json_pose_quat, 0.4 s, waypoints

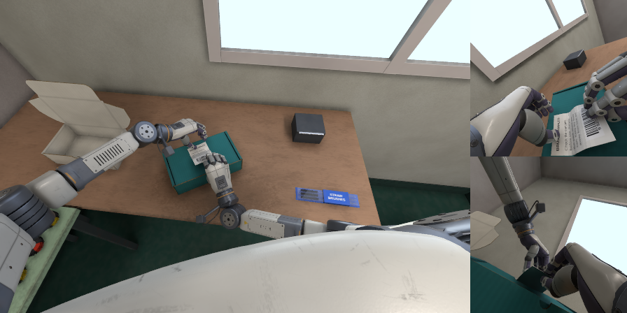R 512 -7 115, 94 18 -28, 28 2 96, 0, tips 16 36 123, 21 46 124, 4 47 125, -13 47 122, -27 49 109. L 603 0 104, 6 -36 -93, -48 81 -34, 34, tips 13 -17 126, 21 -65 125, 4 -66 125, -12 -66 121, -27 -68 109. Base. Head -14 57. Camera 118 -17 719, 52 -13 -84, -24 -97 0
{"right": {"position": [0.512, -0.007, 0.115], "rotation": [0.375, 0.519, 0.608, 0.470], "gripper": 0.000, "thumb": [0.016, 0.036, 0.123], "index": [0.021, 0.046, 0.124], "middle": [0.004, 0.047, 0.125], "ring": [-0.013, 0.047, 0.122], "little": [-0.027, 0.049, 0.109]}, "left": {"position": [0.603, 0.000, 0.104], "rotation": [0.018, 0.251, -0.950, 0.183], "gripper": 0.034, "thumb": [0.013, -0.017, 0.126], "index": [0.021, -0.065, 0.125], "middle": [0.004, -0.066, 0.125], "ring": [-0.012, -0.066, 0.121], "little": [-0.027, -0.068, 0.109]}, "base": [0.000, 0.000, 0.000], "head": [-0.247, 0.999]}

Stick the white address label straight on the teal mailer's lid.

{"right": {"position": [0.514, -0.006, 0.114], "thumb": [0.017, 0.046, 0.120], "index": [0.020, 0.039, 0.122], "middle": [0.005, 0.041, 0.122]}, "left": {"position": [0.591, 0.000, 0.095], "rotation": [0.018, 0.250, -0.950, 0.184], "gripper": 0.032, "thumb": [0.014, -0.020, 0.126]}}
